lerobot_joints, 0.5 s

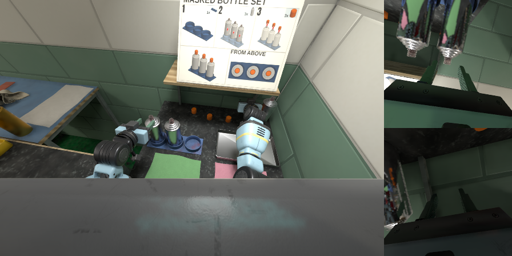R joints 40 -13 26 71 -7 -31 -20, 687 -312 129, 91 -16 -38, 16 99 -2, 50. L joints 3 6 -7 131 7 -58 0, 462 200 205, 91 -17 -38, 19 98 0, 50. Torso joints 519. Base. Camera 84 0 637, 63 0 -78, 0 -100 0
{"right_j1.pos": 40.0, "right_j2.pos": -13.2, "right_j3.pos": 26.1, "right_j4.pos": 70.8, "right_j5.pos": -7.0, "right_j6.pos": -30.6, "right_j7.pos": -20.1, "right_grip.pos": 46, "left_j1.pos": 3.2, "left_j2.pos": 6.1, "left_j3.pos": -6.6, "left_j4.pos": 130.5, "left_j5.pos": 6.7, "left_j6.pos": -57.9, "left_j7.pos": 0.4, "left_grip.pos": 45, "t1.pos": 519.1, "forward.pos": 0.0, "left.pos": 0.0, "turn_left.pos": 0.0}

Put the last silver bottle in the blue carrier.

{"right_j1.pos": 26.0, "right_j2.pos": -8.1, "right_j3.pos": 22.2, "right_j4.pos": 92.4, "right_j5.pos": 1.7, "right_j6.pos": -26.0, "right_j7.pos": -16.9, "right_grip.pos": 46, "left_j1.pos": 4.8, "left_j2.pos": 1.9, "left_j3.pos": -5.7, "left_j4.pos": 132.3, "left_j5.pos": -1.2, "left_j6.pos": -80.1, "left_j7.pos": 4.0, "left_grip.pos": 45, "t1.pos": 518.8, "forward.pos": 0.1, "left.pos": 0.0, "turn_left.pos": 0.0}
